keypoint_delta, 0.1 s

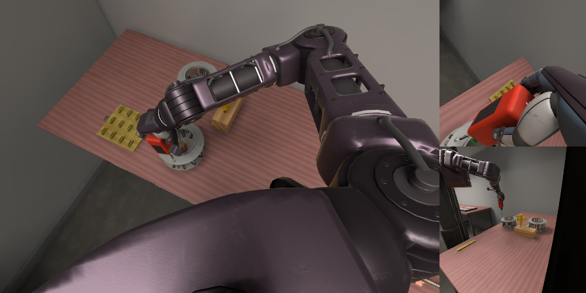R -165 491 230, -2 100 4, -98 -3 17, 36, tips 13 15 104, 17 63 105, 3 64 105, -11 61 102, -23 59 92. Base. Head -20 67. Camera 787, 0 92 39, 100 0 0

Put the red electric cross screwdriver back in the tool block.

R506473514485499501516500497t501535487i499478494m500490497r501495499l500500500
